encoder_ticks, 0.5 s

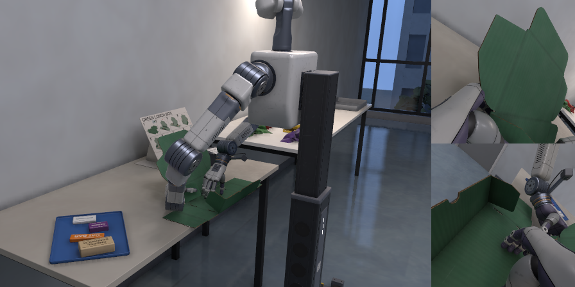R joints 44 35 -101 100 53 -28 -16, 318 -18 797, 1 1 -100, 2 100 1, 73, tips 16 1 124, 20 89 125, 4 90 125, -13 93 122, -27 93 108. L joints 27 40 -87 71 37 38 89, 428 75 836, -6 -98 -20, -100 6 0, 78, tips 15 8 124, 21 -85 125, 4 -85 126, -12 -83 121, -27 -82 111. Torso joints 850. Base. Camera -541 1512 1509, 48 -84 -26, -86 -50 3
2548,2442,904,3185,2645,1724,1861,73,16,1,124,20,89,125,4,90,125,-13,93,122,-27,93,108,2357,2498,1055,2860,2470,2483,3057,78,15,8,124,21,-85,125,4,-85,126,-12,-83,121,-27,-82,111,850,0,0,2048

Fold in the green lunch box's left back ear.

2543,2438,897,3169,2649,1732,1852,73,16,3,124,21,91,125,4,90,126,-13,94,122,-27,94,107,2309,2508,1089,2906,2492,2458,2996,68,15,8,125,21,-75,125,4,-74,126,-12,-73,121,-28,-90,109,849,0,0,2048
